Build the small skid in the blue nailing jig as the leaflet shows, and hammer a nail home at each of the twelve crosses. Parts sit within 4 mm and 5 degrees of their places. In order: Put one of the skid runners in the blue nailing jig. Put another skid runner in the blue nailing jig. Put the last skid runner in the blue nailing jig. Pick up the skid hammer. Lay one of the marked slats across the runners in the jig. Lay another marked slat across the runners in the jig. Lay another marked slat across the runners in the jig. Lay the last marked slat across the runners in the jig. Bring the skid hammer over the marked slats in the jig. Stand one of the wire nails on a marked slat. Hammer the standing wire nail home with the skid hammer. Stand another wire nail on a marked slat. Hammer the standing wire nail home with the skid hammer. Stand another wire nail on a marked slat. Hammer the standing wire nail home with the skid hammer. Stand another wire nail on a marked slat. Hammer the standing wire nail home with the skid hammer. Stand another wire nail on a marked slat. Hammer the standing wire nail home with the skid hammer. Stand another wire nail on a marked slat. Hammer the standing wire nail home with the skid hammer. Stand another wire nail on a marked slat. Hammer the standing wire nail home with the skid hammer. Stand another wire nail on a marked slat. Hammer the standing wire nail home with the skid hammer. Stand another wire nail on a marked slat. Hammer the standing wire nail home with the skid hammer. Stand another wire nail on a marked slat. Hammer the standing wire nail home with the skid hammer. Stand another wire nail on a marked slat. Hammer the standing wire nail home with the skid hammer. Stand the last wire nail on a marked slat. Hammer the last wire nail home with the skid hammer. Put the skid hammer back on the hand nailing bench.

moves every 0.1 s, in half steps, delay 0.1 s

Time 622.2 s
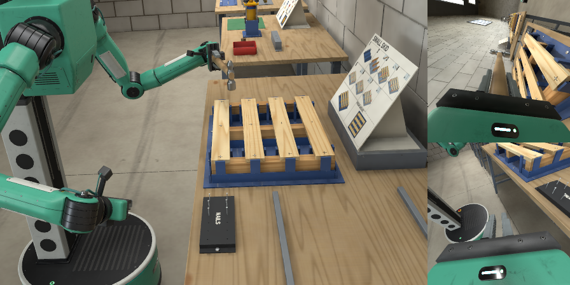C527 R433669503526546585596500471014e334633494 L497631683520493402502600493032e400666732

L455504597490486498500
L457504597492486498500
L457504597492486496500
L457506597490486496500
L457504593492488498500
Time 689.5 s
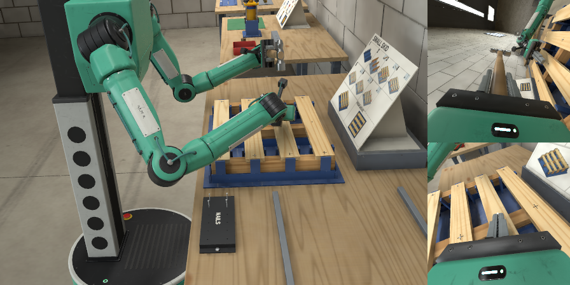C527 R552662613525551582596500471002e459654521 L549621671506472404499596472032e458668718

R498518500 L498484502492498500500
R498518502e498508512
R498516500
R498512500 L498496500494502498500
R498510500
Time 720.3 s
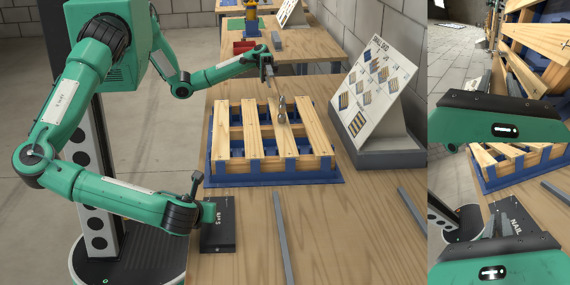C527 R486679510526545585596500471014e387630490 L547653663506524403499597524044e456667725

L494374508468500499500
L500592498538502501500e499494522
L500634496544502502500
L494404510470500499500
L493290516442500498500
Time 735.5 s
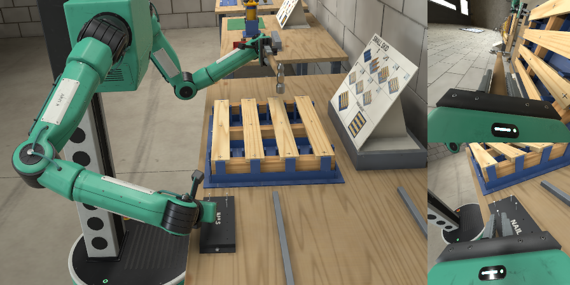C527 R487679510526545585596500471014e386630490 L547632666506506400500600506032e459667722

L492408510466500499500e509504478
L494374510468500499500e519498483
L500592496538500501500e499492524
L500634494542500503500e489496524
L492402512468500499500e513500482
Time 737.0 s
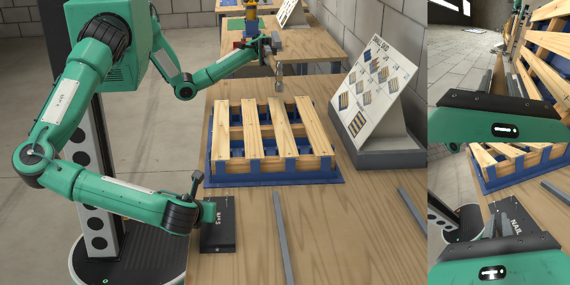C527 R487679510525545585596500471014e386630490 L546626667505499400500600499032e460667720

hold
L500492504492500498500
L504518504500500500500
L508650492542498503500
L504740486570498504500e471500541
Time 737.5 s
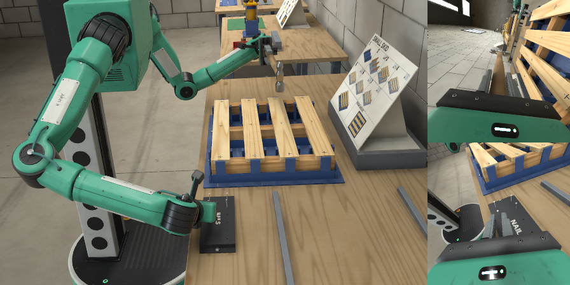C527 R487679510526545585596500471014e386630490 L547628667506501400500600501032e460667721

L496552500512500502500e494502504
L490348514456500500500e525498473
L498466502510500500500e516492509
L500660490566500502500e491492536
L496548504518500503500
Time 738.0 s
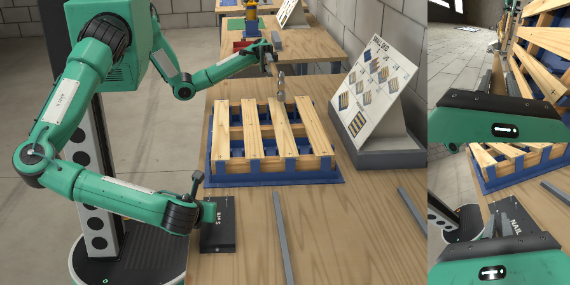C527 R487679510526545585596500471014e387630490 L548639666506512401500599512034e458667723

L493346518456502500500
L496470504502500500500
L500662488556500500500
L496550502514500502500e492502504
L490330502448502500500e524504455
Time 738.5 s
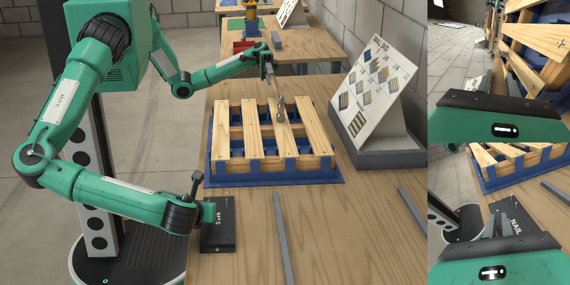C527 R487679510525545585596500471014e387630490 L548651667507525403500597525041e456666726

L494316502452502498500e533498463
L492414504
hold
hold
L484510509494492500500
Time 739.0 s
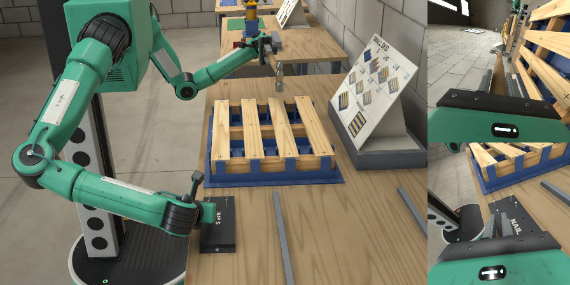C527 R487679510526545585596500471014e386630490 L546626667505501400500600500032e460667720

L468528511492482500500
L451546518492474500500
L441554522492472498500
L441562522492472498500
L447564520492476500500
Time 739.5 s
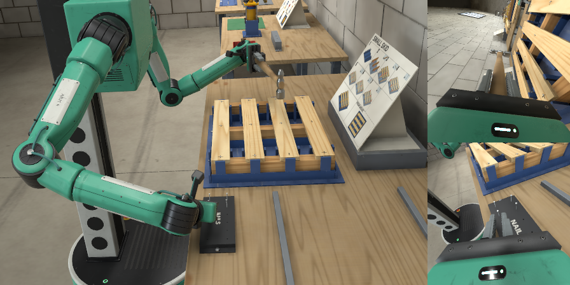C527 R487679510526545585596500471014e386630490 L537636671524500403500600500032e440674719

L460564513494482500500
L476560509496490498500e445508468
L488550504e471506473
L496538502492500498500
L504520504488500508500
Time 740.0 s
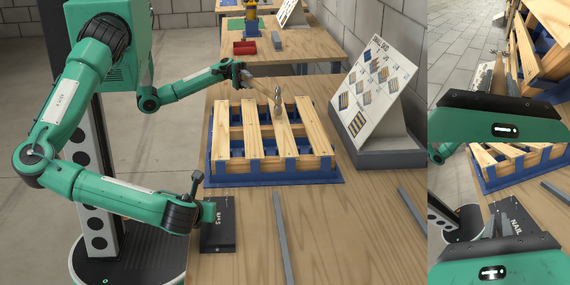C527 R487679510526545585596500471014e387630490 L529653674538500408499600500032e419677712

L506504506487500518500
L510498506485500525500
L512496506485500529500
L512496508485500529500
L512498508483500531500
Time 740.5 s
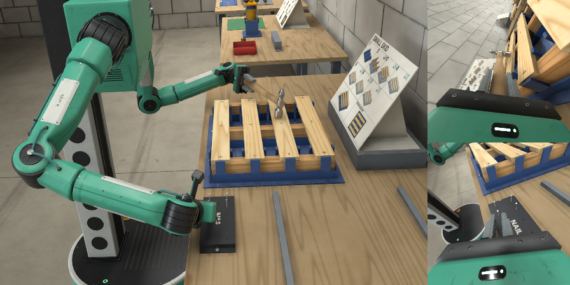C527 R487679510525545585596500471014e387630490 L531656675539499408481598490032e421677713

L512500508483500533500
L512500508483502533500
L514502508481502533500e516498501
L514502508483500535500e514498500
L514504508483500535500e512500502
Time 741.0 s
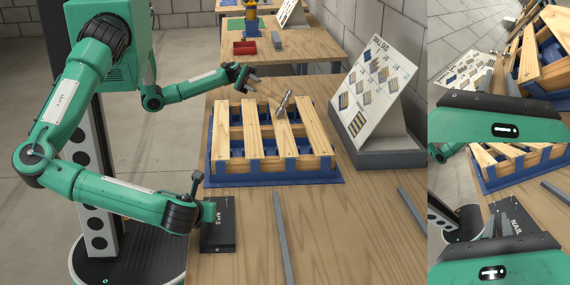C527 R487679510526545585596500471014e387630490 L535657677538498408451584478032e424676715

L512506508483500533500e512500502
L512508508483498533500e512500502
L512508508485498535500e510498504
L512508508485498535500e510498504
L510510508485500533500e510498504
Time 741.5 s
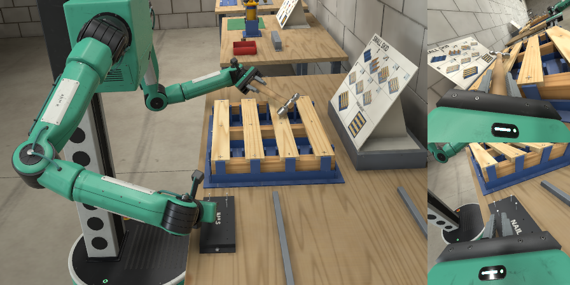C527 R487679510526545585596500471014e387630490 L539659678539498408426559468032e428676717

L510512508485500533500e510498504
L508512506487498534500e508498504
L506512506487498534500e506498504
L506514504487500534500e508498506
L506516504485500535500e508498506
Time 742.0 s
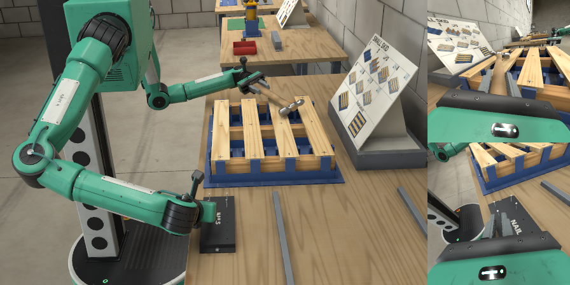C527 R487679510526545585596500471014e387630490 L542662679539498408412527462032e430675718

L504514504485500533500e506498506
L502510504489500528500e506498506
L502508502491500524500e506498504
L500508502492500514500e504500500
Le504502498
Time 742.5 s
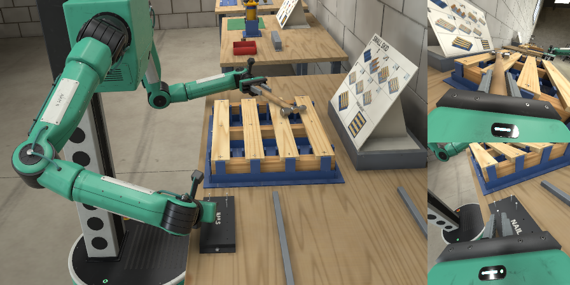C527 R486679510526545585596500471014e387630490 L543665680539499408408496461032e431675720

hold
hold
L498504502498502500528
hold
hold
hold
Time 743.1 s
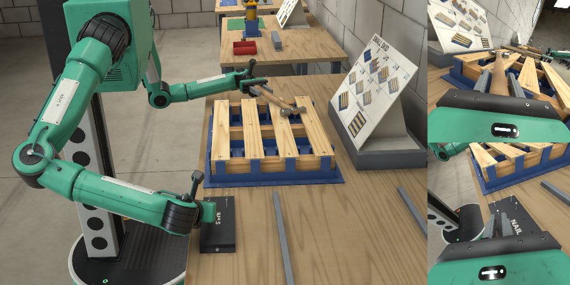C527 R487679510526545585596500471014e387630490 L544666680538499408408493462055e431675720

hold
hold
L494488510
L489472528
L480456549502500498500
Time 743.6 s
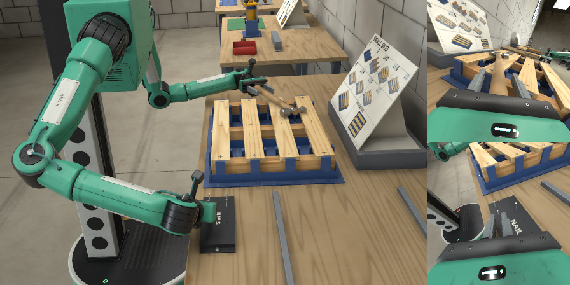C527 R487679510525545585596500471014e387630490 L543664681538499408408493462060e431675720

L472448567502500494500
L472450569502500492500
L478458557502500492500
L485474535500500494500
L493488516
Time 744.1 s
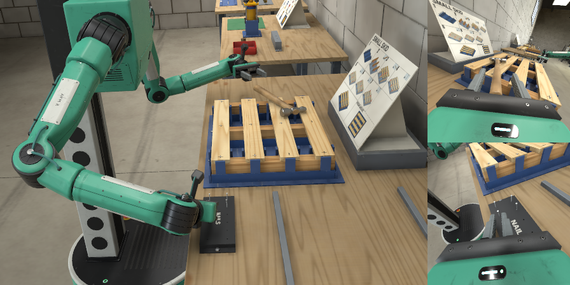C527 R487679510526545585596500471014e387630490 L537653697539499408408499461060e427672730

hold
hold
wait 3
L500500502
hold
hold
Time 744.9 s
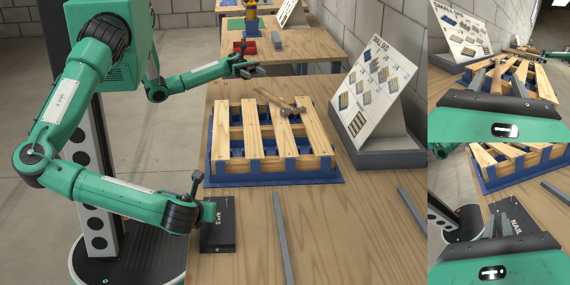C527 R487679510526545585596500471014e387630490 L537652698539498408408499462060e427672731

hold
L502516490500500502500
L505534476498500504500e505508476
L511546466498502504500
L513548462498502504500
L515540459498500504500
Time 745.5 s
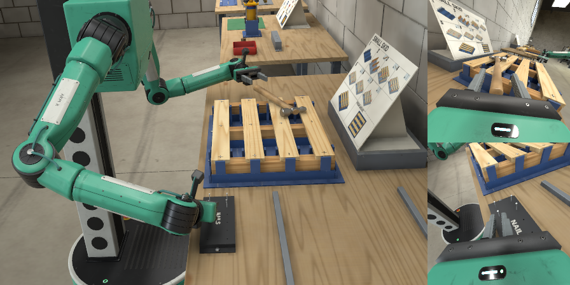C527 R487679510526545585596500471014e387630490 L539658693538498407407497462060e428673727

L515528459498500504500
L513516464
L511508468
L511504472
L509502478
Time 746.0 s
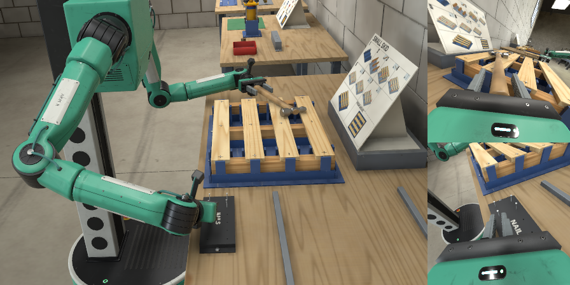C527 R487679510526545585596500471014e387630490 L543666682537498407407494463060e431675720

L504500488
hold
hold
hold
L500498502500500500460
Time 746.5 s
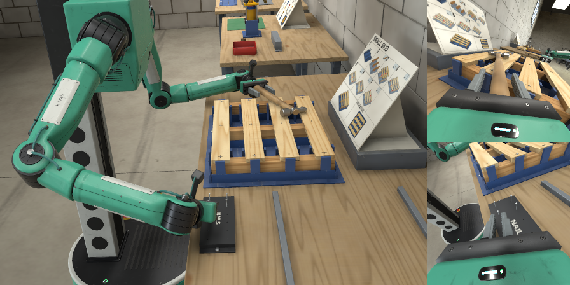C527 R487679510525545585596500471014e387630490 L544666679538498407407494463060e432675719

L500498502500500500460
L498498500500500500460
L498500500500500500490
L498500500500500500490
L498500502500500500490
L498498502502500494500
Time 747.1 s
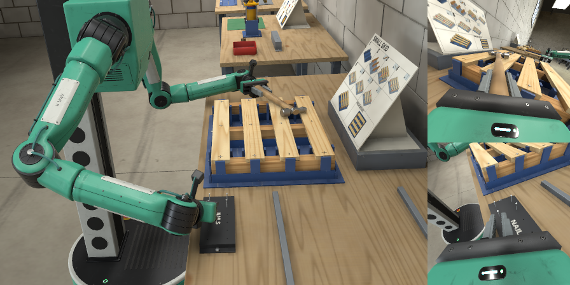C527 R487679510526545585596500471014e387630490 L544666679538498407407494463032e432675719

L496496500505500484500
L496492500509500476500
L494486500513498470500
L492482498515498463500
L490482498515498463500
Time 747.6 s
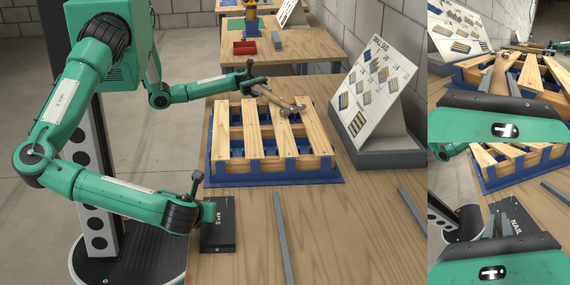C527 R487679510526545585596500471014e387630490 L543665679538498407408511462032e431675718

L490484498515500463500
L490484498515500463500
L488486496513500464500
L486486496513498464500
L486486496515498463500
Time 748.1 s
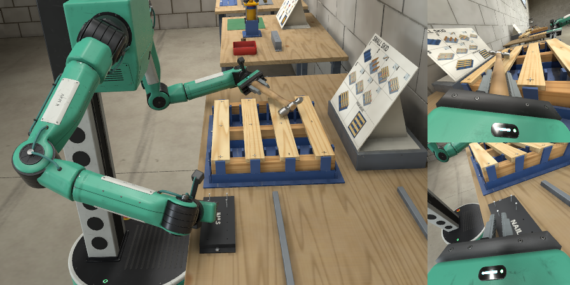C527 R487679510526545585596500471014e387630490 L541661678537498407418547466032e429675717

L486486496515500463500e494504486
L486488496515500463500
L486490496513498464500
L484490495513498464500
L484490495515498463500
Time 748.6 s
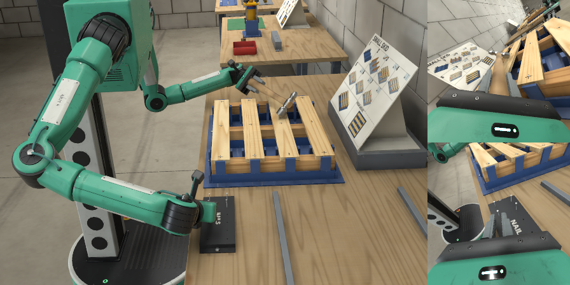C527 R487679510526545585596500471014e387630490 L537658676538498407440575474032e427676714

L484492495515500463500
L484494495513500464500
L484496495513500466500
L484496495513498468500
L484498495511498468500
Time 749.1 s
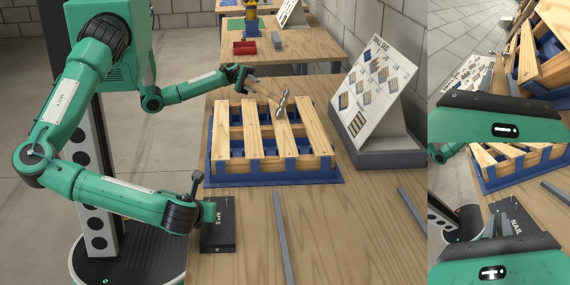C527 R487679510525545585596500471014e387630490 L533656674538498407469594486032e423677713

L484498497511500468500
L486498496511500470500
L486500496509500474500
L488490498505500482500
L494472500502500492500
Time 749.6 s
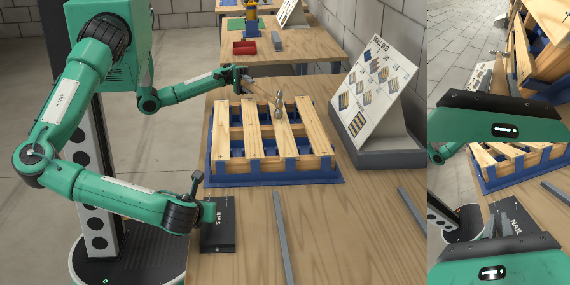C527 R487679510526545585596500471014e387630490 L530656673538498407497600497032e419677711

L498458502
L498454502
L498464500492500496500
L498480500
hold
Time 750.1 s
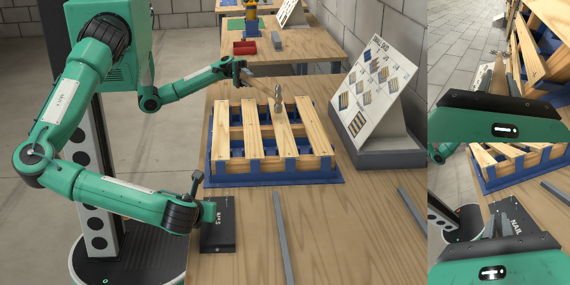C527 R487679510525545585596500471014e387630490 L529649673538500407500600500032e421677713

L498494502492500496500
Le502502486
hold
R500500510
R505506522
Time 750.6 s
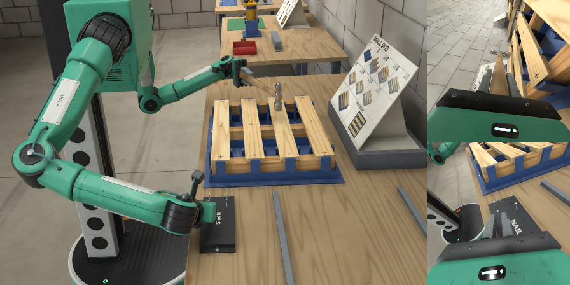C527 R487679510525545585596500471014e387630490 L529648673538499407500600499032e421677712

R507508524 L498496502492500496500
R502508514
R500506504
R498504500
R498502502
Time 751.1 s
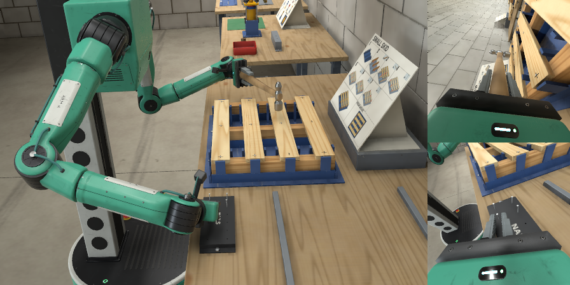C527 R488681513525545585596500471014e387631491 L529648673538498407501600498032e421677712

hold
hold
hold
R498498500500500498497
R498498500500500498496
R498498502500500500500
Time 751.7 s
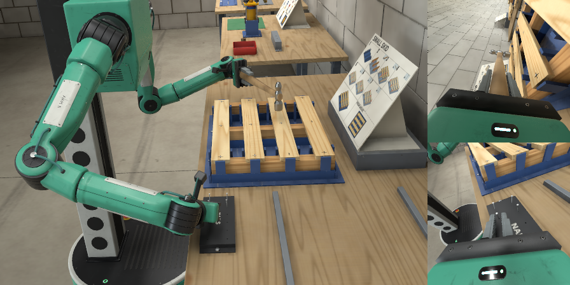C527 R488682513526545585596500471012e387632491 L529648673538498407501600498032e421677712

R498496502500500500497
hold
R498498502500500500497
hold
hold
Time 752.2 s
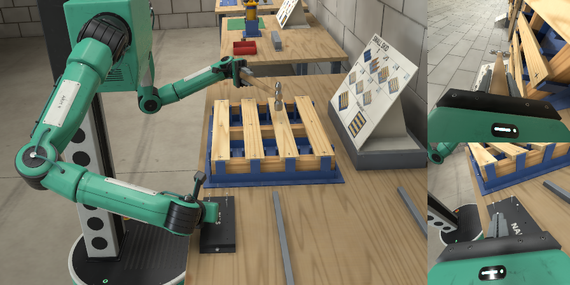C527 R488682513526545586596500471001e387632492 L529648673538498407501600498032e421677712

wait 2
R498498502498500500508
hold
R498498502500500500500
hold
R498498502500500500508
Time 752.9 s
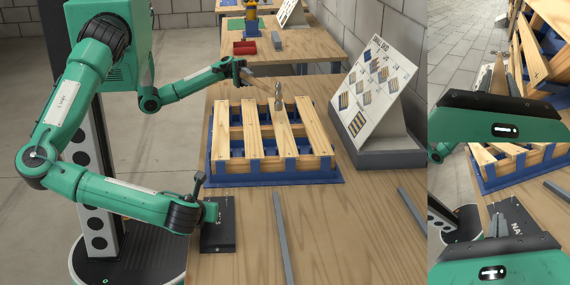C527 R488682513526545585596500471002e387632491 L529648673538498407501600498032e421677712

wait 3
R498492502
R498486502
R498480502
R500472502
R500456502
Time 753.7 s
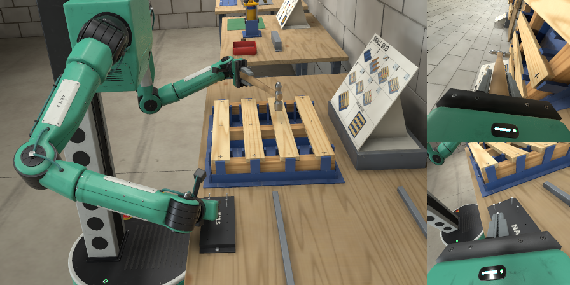C527 R488679513526545585596500471002e387631491 L529648673538498407501600498032e421677712

R500442502 L498494498494502498500
R510424510 L507490478494506498500
R525412521 L520484451492512496500e545502480
R547422534500504500500 L533480427490518496500e567500470
R566442546500506500500 L539476411488522496500e581496463
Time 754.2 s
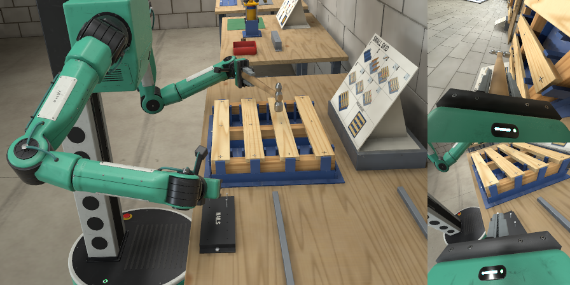C527 R491663515525546585596500471002e386625488 L531647667533497406501600497032e425677711

R576468553502510498500 L541474405488522496500e585492457
R582488559502512498500 L539474405488522498500e586488451
R584498561500514498500 L539474407490524498500e586482449
R586500561498514498500 L541474407490524498500e588476447
R586502561500514498500 L541474405488522498500e586470443
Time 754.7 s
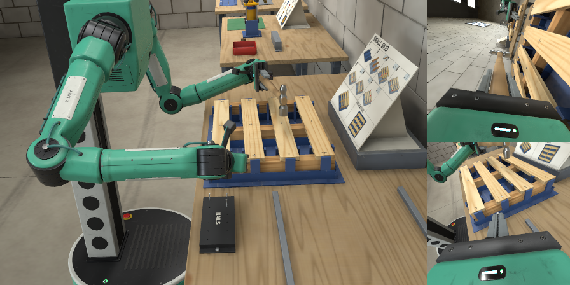C527 R511655530532545583593500464002e400625484 L543642642511492401500600492032e448674702

R586502559500514498500 L539474405488522498500e582466441
R586502559500514500500 L539472407488522498500e584458439
R586502561500514500500 L539474411490522498500e582452441
R475498483500496500500e480492495 L502502502494500498500 B500500500
L500500502492502498500
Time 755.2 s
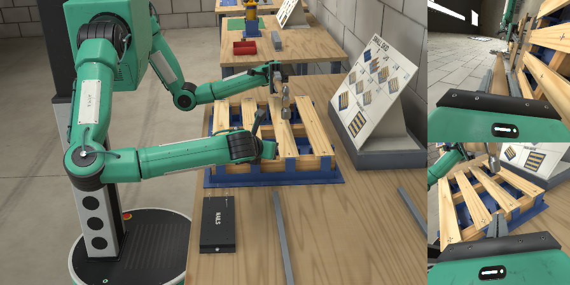C527 R535656546542545579588501453002e420632487 L550638625498490401500599490032e463669694

hold
L500500500492502500500
hold
L502496502e506498514
Le510494552
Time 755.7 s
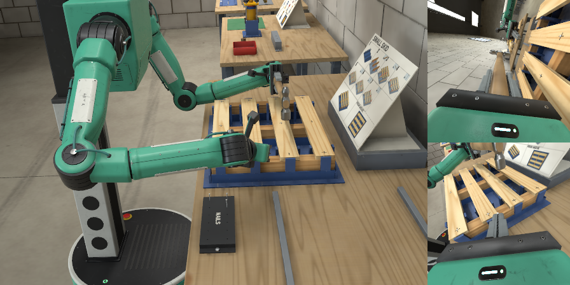C527 R527655540538545581590500457002e413629485 L550639626497489401500599489032e463669694

R496498500 Le517488577
Le521480585
Le525474583
Le529468577
Le531464571
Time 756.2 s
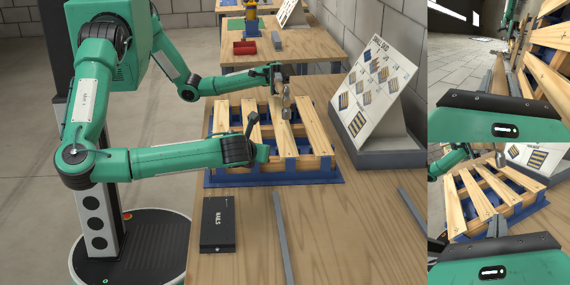C527 R527655540539545580590500457002e413629485 L550639625497489401500599489032e467665713

Le532460567
L496494502e532458561
Le532456553
Le532456545
L498496504
